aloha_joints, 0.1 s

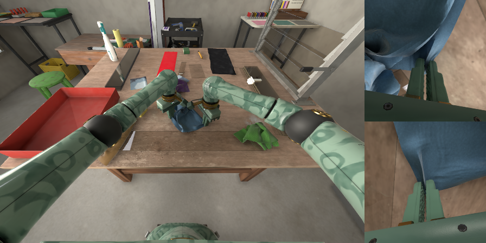R joints 81 20 -78 74 104 -108 -28, 577 -115 13, 0 0 -100, 91 41 0, 5. L joints 75 -1 -53 47 84 -117 -64, 626 60 13, 1 0 -100, -65 76 -1, 6. Torso joints 243. Base. Head 0 50. Camera 183 0 493, 64 0 -77, 0 -100 0
[1.309, -0.010, -0.921, 0.829, 1.467, -2.037, -1.109, 0.05, 1.409, 0.356, -1.354, 1.295, 1.820, -1.891, -0.485, 0.05, 0.243, 0.000, 0.000, 0.000, 0.002, 0.873]

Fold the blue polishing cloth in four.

[1.310, -0.016, -0.920, 0.808, 1.466, -2.030, -1.120, 0.00, 1.406, 0.349, -1.354, 1.275, 1.822, -1.890, -0.497, 0.00, 0.243, 0.000, 0.000, 0.000, 0.003, 0.873]
